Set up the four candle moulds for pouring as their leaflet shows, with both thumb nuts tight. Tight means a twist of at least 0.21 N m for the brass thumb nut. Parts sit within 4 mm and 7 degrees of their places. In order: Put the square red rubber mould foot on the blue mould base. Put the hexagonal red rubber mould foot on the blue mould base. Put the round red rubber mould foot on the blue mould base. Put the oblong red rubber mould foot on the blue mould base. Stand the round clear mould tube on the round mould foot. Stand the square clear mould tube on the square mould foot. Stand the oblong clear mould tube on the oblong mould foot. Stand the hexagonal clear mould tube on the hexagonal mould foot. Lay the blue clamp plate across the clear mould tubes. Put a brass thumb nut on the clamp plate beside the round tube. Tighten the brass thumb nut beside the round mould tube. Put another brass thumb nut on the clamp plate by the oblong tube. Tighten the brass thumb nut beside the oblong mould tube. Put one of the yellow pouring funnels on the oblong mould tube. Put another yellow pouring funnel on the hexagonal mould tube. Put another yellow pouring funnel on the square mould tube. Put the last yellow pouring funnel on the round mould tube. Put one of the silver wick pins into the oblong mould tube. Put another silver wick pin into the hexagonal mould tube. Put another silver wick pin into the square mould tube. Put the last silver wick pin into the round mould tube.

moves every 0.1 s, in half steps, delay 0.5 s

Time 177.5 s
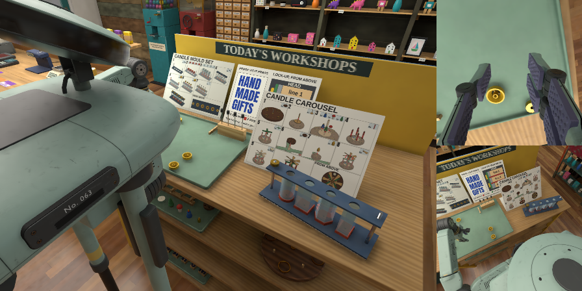C534 R416634487500600500427500431044e367594414

R450524527501474503500
R461528522501480503500
R476528514500486500500
R489522508
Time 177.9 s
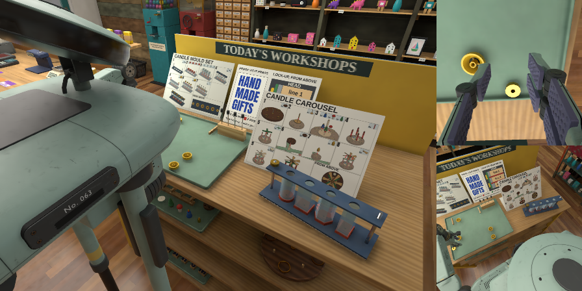C534 R401639496501600500449500414044e366596414

R496514503502498501500
hold
hold
hold
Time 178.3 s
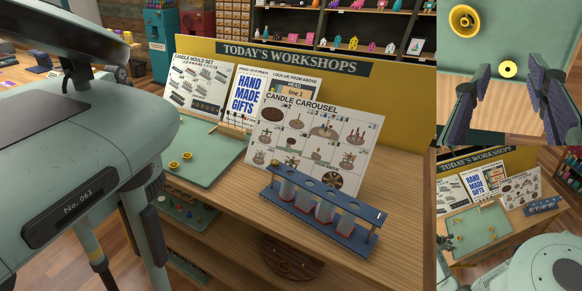C534 R391644501500600500465500406044e366598416

hold
hold
R500498500
hold
